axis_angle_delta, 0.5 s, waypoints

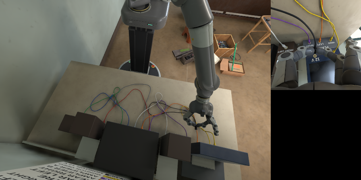R 675 473 123, 56 18 -81, -2 98 21, 4, tips 0 -17 159, 30 104 173, 0 10 161, -30 95 176. Base. Camera 876 158 863, -42 -10 -90, -22 98 0

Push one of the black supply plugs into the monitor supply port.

position: 2.5 0.1 -0.6; rotation: 0.25 -0.89 -0.38 0.2; gripper: 0.0; thumb: 0.0 0.7 -0.5; index: 0.0 0.0 0.0; middle: 0.0 -1.1 -0.7; ring: 0.0 -0.3 0.1
base: 0.0 0.0 0.0
